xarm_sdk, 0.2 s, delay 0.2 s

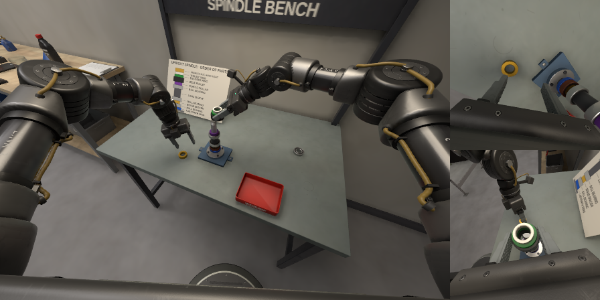R 660 55 254, 6 76 -64, 100 -9 0, 52. L 650 213 87, 3 -22 -97, 18 -96 23, 70. Camera 129 5 623, 67 3 -74, 4 -100 0
right.set_servo_cartesian([659.7, 54.6, 253.6, -179.7, -49.9, 84.9])
right.set_gripper_position(400)
left.set_servo_cartesian([649.7, 213.3, 87.3, 167.0, 0.8, 10.3])
left.set_gripper_position(542)

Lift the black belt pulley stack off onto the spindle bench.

right.set_servo_cartesian([653.1, -21.9, 215.7, -179.8, -49.9, 84.9])
right.set_gripper_position(325)
left.set_servo_cartesian([653.1, 181.2, 127.0, 155.7, -16.3, -26.5])
